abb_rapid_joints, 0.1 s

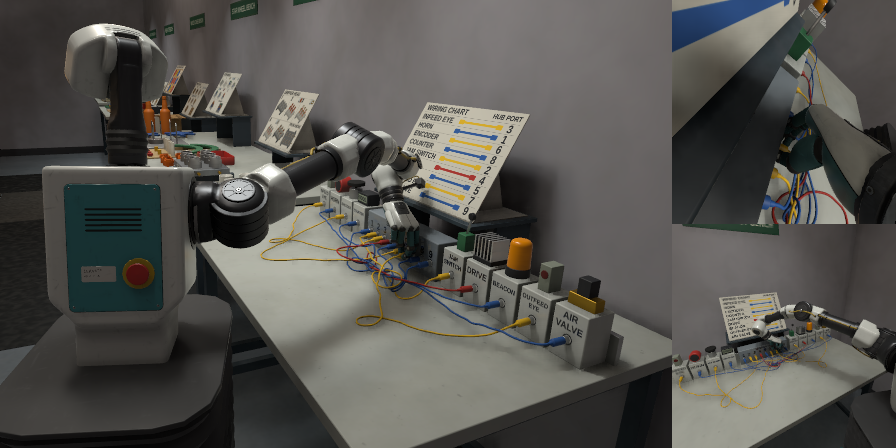R joints -51 134 42 -49 95 -48, 439 -593 53, -1 2 -100, -96 -28 0, 9, tips 13 34 124, 23 57 125, 6 59 126, -10 42 56, -22 42 51. Torso joints 193. Base. Camera -824 -241 522, 95 -12 -29, -12 -99 3
MoveAbsJ [-50.9,133.8,41.6,-49.2,95.1,-48.1], vmax, fine, tool0;
g_MoveTo 9.2;
Set_thumb [13.2,33.9,124.3];
Set_index [23.4,57.4,125.5];
Set_middle [5.9,58.7,125.5];
Set_ring [-10.4,42.3,55.8];
Set_little [-22.0,41.6,50.8];
Set_torso [192.9];
Set_base [0.0,0.0,0.0];

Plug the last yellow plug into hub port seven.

MoveAbsJ [-51.8,133.8,40.1,-48.7,95.2,-49.0], vmax, fine, tool0;
g_MoveTo 0.0;
Set_thumb [17.5,56.3,115.8];
Set_index [21.6,47.4,121.7];
Set_middle [5.3,48.2,120.5];
Set_ring [-10.6,42.5,55.6];
Set_little [-21.4,41.1,51.0];
Set_base [0.2,0.1,0.0];
